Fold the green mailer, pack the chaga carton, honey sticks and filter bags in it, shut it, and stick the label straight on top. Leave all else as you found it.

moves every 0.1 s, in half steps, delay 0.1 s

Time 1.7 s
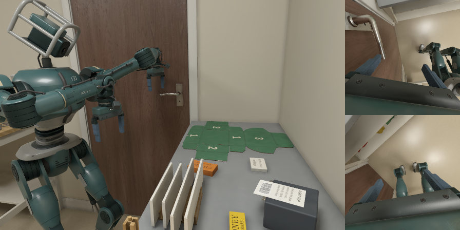C515 R429583470500600500441500419110e387539408 L470556602500600501440501420110e464508527

hold
R500496500 L500496500
R500482500e500482500 L500482500e500482500
R500466500e500464500 L500466500e500464500
R500452500e500452500 L500452500e500452500
R500446500e500450500 L500446500e498450501
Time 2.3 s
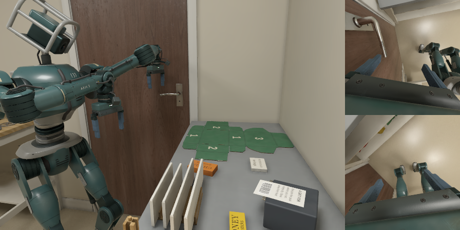C515 R429578470500600500441500419110e387535408 L470551602500600501440501420110e464504527

R500448500e500452500 L500448500e498454501
R500456500e500458500 L500456500e500458500
R500458500e500460500 L500458500e500458500
R500460500e500460500 L500460500e500458500
R500466500e500462500 L500466500e502462499
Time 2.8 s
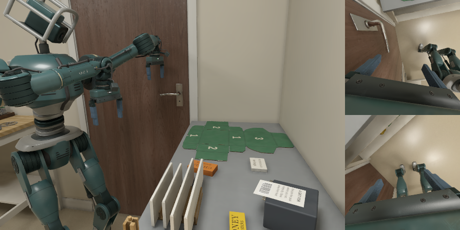C515 R429565470500600500441500419110e387523408 L470539602500600501440501420110e464492527

R500478500e500472500 L500478500e504472499
R500492500e500486500 Le502486499
hold
hold
R500498500 L500498500
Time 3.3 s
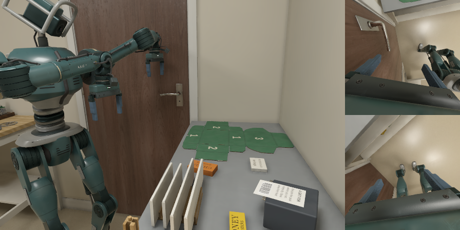C515 R429562470500600500441500419110e387517408 L470535602500600501440501420110e464486527

hold
R491502476498508499480 L511502480
R476504434493524496500 L530504445
R462508401489534493500 L544504416
R457508390487538491500 L549502404
R457508390487538491500 L550504408
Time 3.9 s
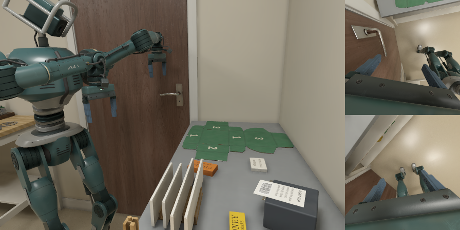C515 R425562459502600496430499429091e380517400 L475536592500600501440501420110e462489519

R459506391487538491500 L550506410
R457508392488538493500 L548506410
R457508392488538493500e412492457 L548506409
R455508390488538493500 L550506408
R457506392487538491500 L548506410
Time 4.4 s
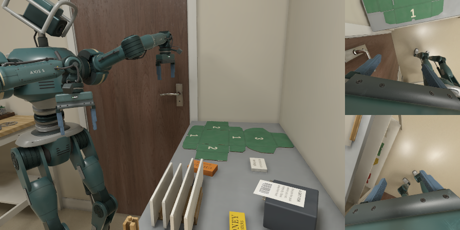C515 R413565430506598483410498457090e357517386 L488537568500600501440501420110e454496502

R465506417488530495500 L548504410
R484502459493514498500 L548506410e475508472
R497500490 L548506410
R501500502500500500500 L550506410
L548506410
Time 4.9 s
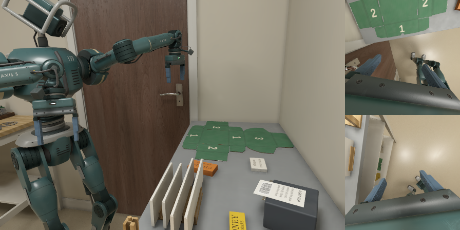C515 R407566413506597475403500476090e343517382 L501539544500600501440501420110e447500494

R500500500 L548506410500500500500
L538504430
L519502465
L504500493
hold
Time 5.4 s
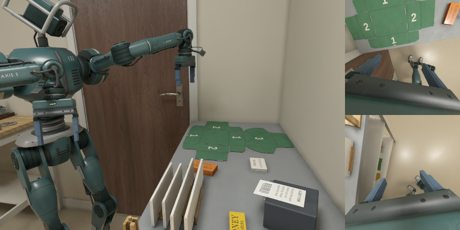C515 R407566413506597475403500477090e343517382 L511540524500600501440501420110e446502492

hold
hold
L499502504502500501500
L500504513507498502500
L499508523513498502500
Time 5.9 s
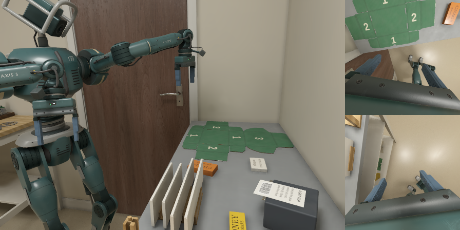C515 R407566413506597475403500477090e343517382 L511540525500600502440501420110e446502492

L495512533518496503500
L494516542522494504500
L492514550529494506500
L490514557535494506500
L488510564540494507500
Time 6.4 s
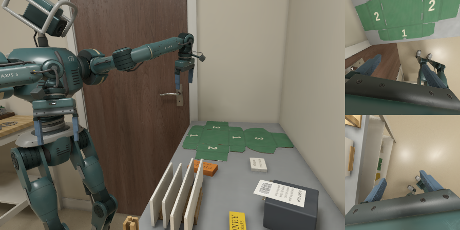C515 R407566413506597475403500476090e343517382 L509543536495597522444516419110e447507492

L484506572545494510500
L481498577549494510500
L481490577553494511500
L479480577560494511500e499556502
L481468575565496514500e497558505
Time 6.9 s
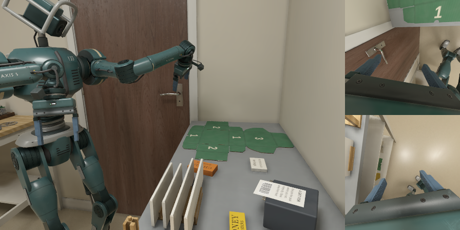C515 R407566413506597475403500476090e343517382 L505543555486578561445545429110e447520492

L481456568569498515500
L482442558574500516500
L485432542576502517500
R500500500 L495418525581506520500
L504404507583510521500
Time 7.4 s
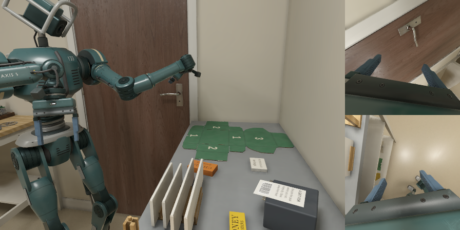C515 R407566413506597475403500476090e343517382 L501529570479523595437571469110e446538494

L517388489585514520500
L529374472581518520500e497572547
L539368457575520519500e505566557
L540368438571520521500e511558564
L538378409573520522500e510552568
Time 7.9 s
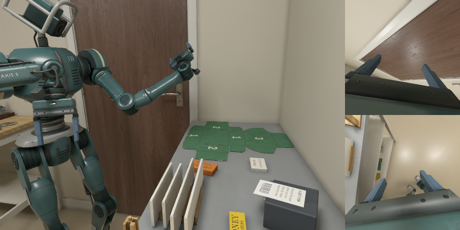C515 R407566413506597475403500476090e343517382 L507498563495451587426560529110e444558504

L533394380576518523500e507550571
L530420349580514524500e504548576
L525450324583512527500e501546579
L517488299590510528500e498542584
L508530281593508526500e495540587
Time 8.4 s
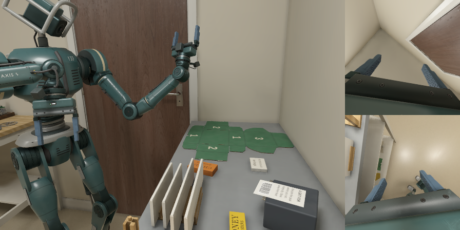C515 R407566413506597475403500476090e343517382 L515477526521408534424507565110e445570523

L497578271597506523500e491534590
L484626271601502522500e490528591
L472666281608498520500e491518588
L473676304610488513500e503504572
L486654341605478502500e520488546
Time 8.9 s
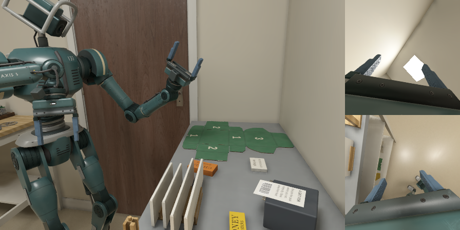C515 R407566413506597475403500476090e343517382 L511506468539422451431440540110e442578544

L500620375598476492500e533474521
L509590403590480481500
L512578421589484476500e543462498
L510576436586490472500e543460491
L504576449586498468500e541458492
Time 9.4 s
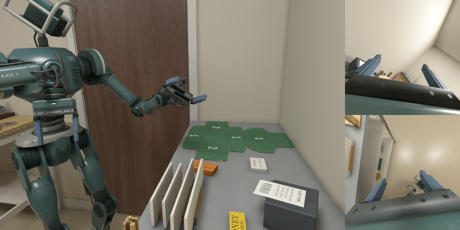C515 R407566413506597475403500476090e343517382 L511535440547476415421446472110e449573549

L497578463584506467500e538456493
L496578478584512467500e536456494
L491580492581518465500e534456494
L489576505580524466500e530458497
L487572519576530469500e528460496
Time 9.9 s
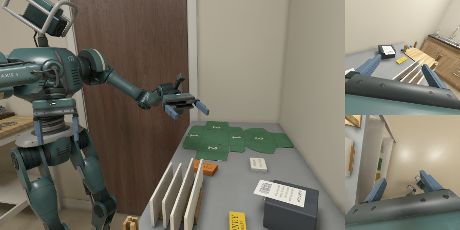C515 R407566413506597475403500476090e343517382 L510556433539530413409502459110e459562547

L484566530573534472500e526460496
L485560540570536475500e522462498
L485552546565538479500e520462498
L485544555561540482500e518464499
L486536558558542485500
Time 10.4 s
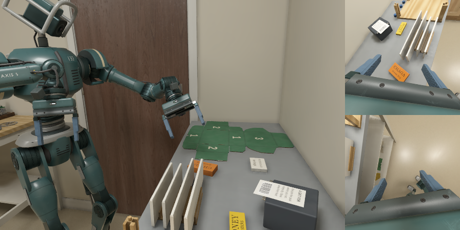C515 R407566413506597475403500476090e343517382 L506572442527571435408538504110e465552547

L487528560553542490500
L487522562548540494500
L487516562544540495500
L487510560541538498500
L489506560538536501500
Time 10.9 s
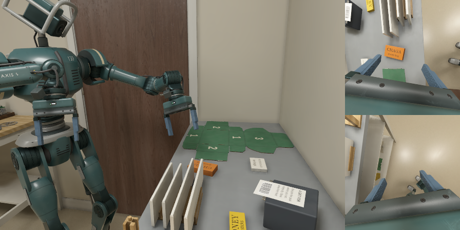C515 R407566413506597475403500476090e343517382 L503578459514593465422532554110e469544547

L489502555532532503500
L490498551528530504500
L490496545526526505500
L491494540523524506500
L493494533518520505500
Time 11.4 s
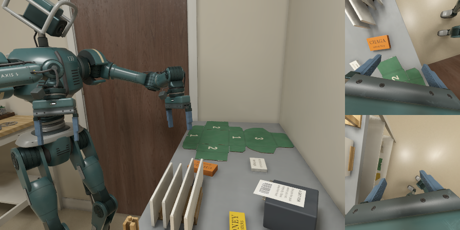C515 R407566413506597475403500476090e343517382 L500578472505599489440512579110e470538548

L496494528514516506500
L496496522512512505500
L497496518507510504500
L497498511504506501500e503490503
hold
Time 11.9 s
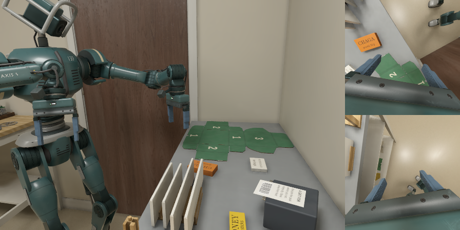C515 R407566413506597475403500476090e343517382 L499577479500600499451501587110e471536548

hold
hold
hold
B501499503
B505498511
B511496523
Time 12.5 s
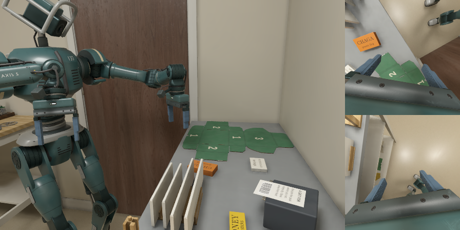C515 R407566413506597475403500476090e343517382 L499576479500600500451500587110e471535548

B517494535
B522491545
B527490554
B530489563
B533488570
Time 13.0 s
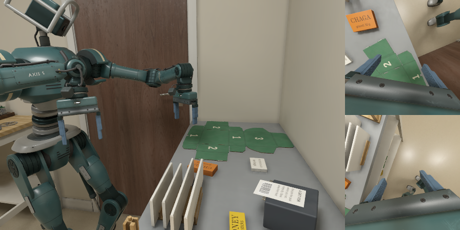C515 R428566413510597476408500461090e367517373 L509576493501600500438500578110e471535556

B536487576
B539487578
B540486580
B539486581
B538487580
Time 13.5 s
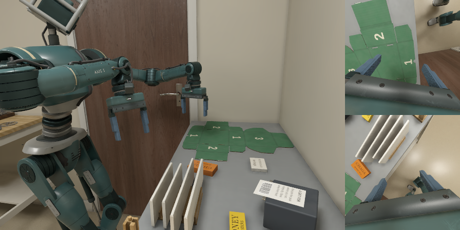C515 R466566422516597480422500437090e416517367 L521577521500600500418500558110e467535571

B537488577
B535488571
B532488566
B527490557
B523492548
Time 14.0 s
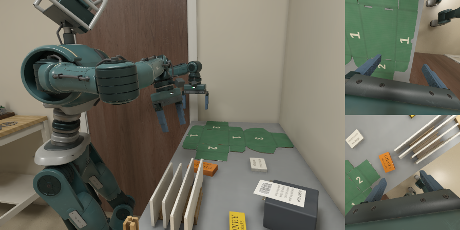C515 R497566440521597485441500419090e465517374 L524577550500600500406500534110e459535584

B518493538
B513495528
B507497516
hold
hold
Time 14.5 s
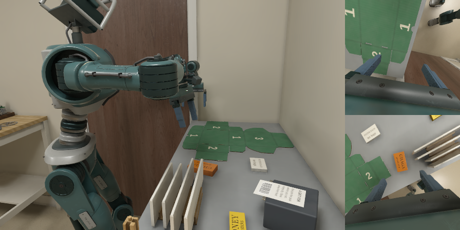C515 R508566450522597487451500413090e487517382 L523577562500600500403500524110e454535589

hold
hold
hold
R510534497 L500500500500500500460
R520570496 L500500500500500500460
R524588495 L500500500500500500460
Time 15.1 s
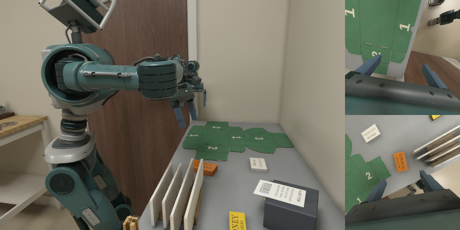C515 R508568449523597487450500413090e487518381 L523576561500600500403500524110e454535589

R524588497 L500500500500500500460
R522586496 L500500500500500500460
R520580496e500526506 L500500500500500500460
R514550498e499516504 L500500500500500500460
R506518500e501504502 L500500500500500500460
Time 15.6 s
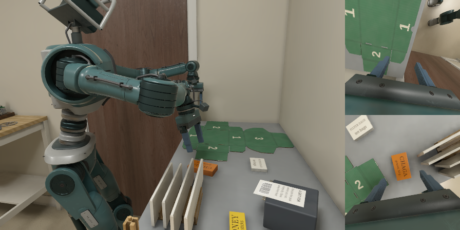C515 R514591448522597487450500413090e486528382 L523577561500600500403500524064e454535589

L500500500500500500460
L500502500500500500466
hold
hold
hold
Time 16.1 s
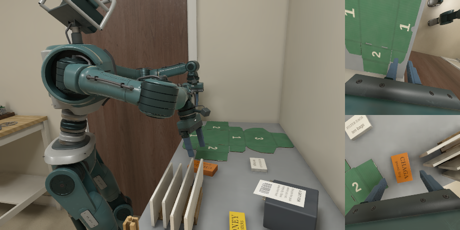C515 R515593448522597488450500413090e486529382 L523577561500600500403500524019e454535589

hold
R509532495498500501492
R516562491
R516570491500498500500 L500500500
R514556492
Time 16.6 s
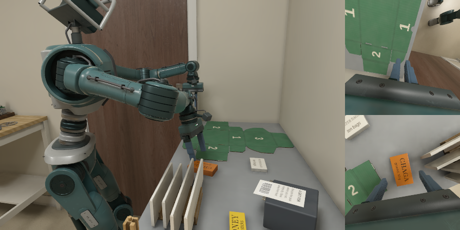C515 R517599447522597487450499413082e486532383 L523577561501600500403500524012e454535589

R510546493
R511540495
R508526498
hold
hold
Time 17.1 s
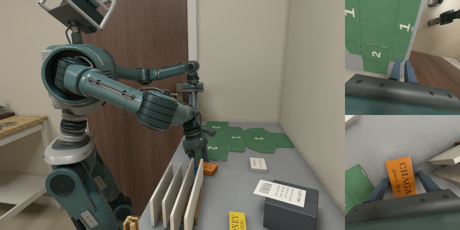C515 R520611446522597487451500413082e485537384 L523577561500600500403500524012e454535589

hold
hold
R500500500500500500497
hold
R500500500500500500497
hold
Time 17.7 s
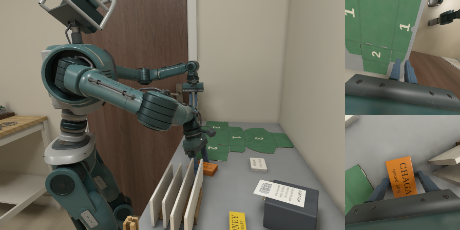C515 R520611446523597487451500413079e485537384 L523577561500600500403500524012e454535589

R500500500500500500497
hold
R500500500500500500497
hold
R500500500500500500497
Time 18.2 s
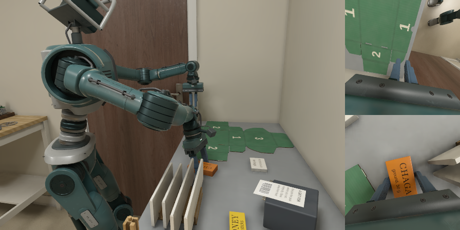C515 R520611446523597487451500413070e485537384 L523577561500600500403500524012e454535589

hold
R500500500500500500497
hold
R500500500500500500497
hold
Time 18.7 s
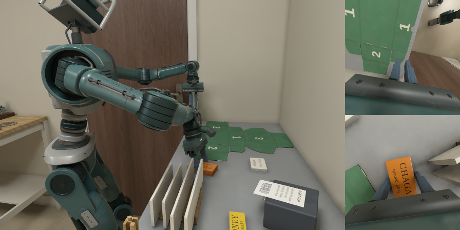C515 R520611446523597487451500413064e485537384 L523577561500600500403500524012e454535589

R500500500500500500497
hold
R500500500500500500497
hold
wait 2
R504468499
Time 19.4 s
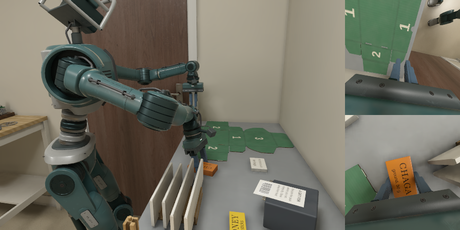C515 R520611446523597487451500413057e485537384 L523577561500600500403500524012e454535589

R513438494
R543440483500498500500e503464491
R569466471500494500500
R587482462500494500500
R585492456498494501500
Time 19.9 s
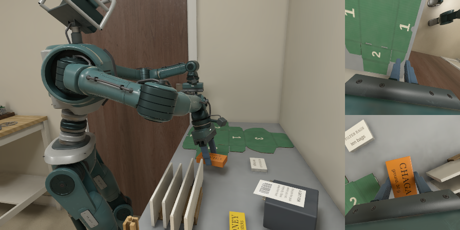C515 R530600442523597488453500412057e486531382 L523577561500600500403500524012e454535589

R579500451500494500500
R572508447500494500500
R568514440500494500500
R562518442500494500500
R546524453500494500500e501504504
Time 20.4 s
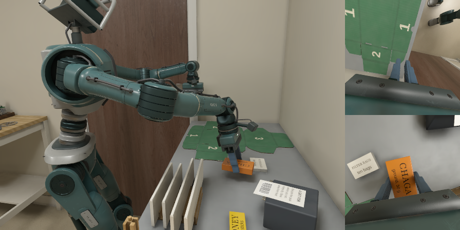C515 R551602428523597489458500409057e486531382 L523577561500600500403500524012e454535589

R532532467e502506508
R516538485
R505538494
R500524500
hold
